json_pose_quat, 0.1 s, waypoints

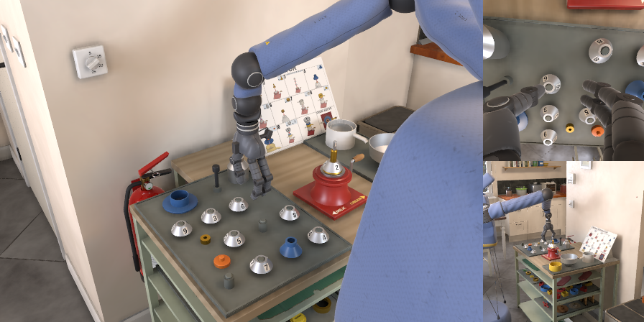R 735 81 111, 0 -1 -100, -98 -20 1, 67, tips 0 -45 177, 15 44 178, -15 43 178. Base. Camera -289 521 849, 80 -33 -51, -39 -92 -3
{"arm": {"position": [0.735, 0.081, 0.111], "rotation": [0.004, 0.775, -0.632, 0.001], "gripper": 0.067, "thumb": [0.000, -0.045, 0.177], "index": [0.015, 0.044, 0.178], "middle": [-0.015, 0.043, 0.178]}, "base": [0.000, 0.000, 0.000]}

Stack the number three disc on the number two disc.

{"arm": {"position": [0.743, 0.175, 0.081], "rotation": [0.000, 0.775, -0.631, 0.004], "thumb": [0.000, -0.046, 0.177], "middle": [-0.015, 0.044, 0.179]}}
